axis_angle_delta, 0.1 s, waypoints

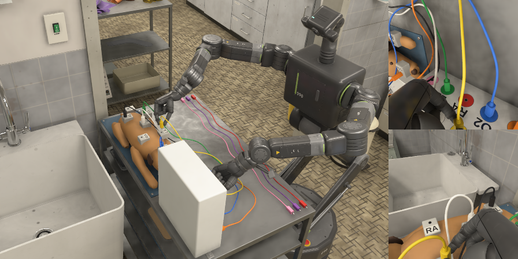R 671 -249 146, 39 42 -82, 71 -71 -2, 1, tips 15 35 124, 16 58 125, 7 45 62, -10 43 55, -22 42 51. L 731 179 119, 86 24 -45, 8 81 58, 1, tips 16 -35 124, 16 -57 126, 7 -45 62, -10 -43 56, -22 -42 51. Base. Camera 1389 915 1141, -48 -64 -60, -81 58 4

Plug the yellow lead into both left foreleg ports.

right position: 0.4 0.6 -0.5; rotation: -0.25 -0.97 -0.01 4.0; gripper: 0.0; thumb: 0.2 1.5 -0.5; index: 0.2 -1.4 -0.5; middle: 0.0 0.0 0.1; ring: 0.0 0.0 -0.1; little: 0.1 -0.1 0.1
left position: 0.1 -0.1 0.0; rotation: 0.01 0.63 -0.77 0.4; gripper: 0.0; thumb: 0.5 -3.1 -1.5; index: 0.7 3.2 -1.7; middle: 0.0 0.0 0.0; ring: 0.0 0.0 0.0; little: 0.1 0.1 0.1
base: 0.0 0.0 0.0
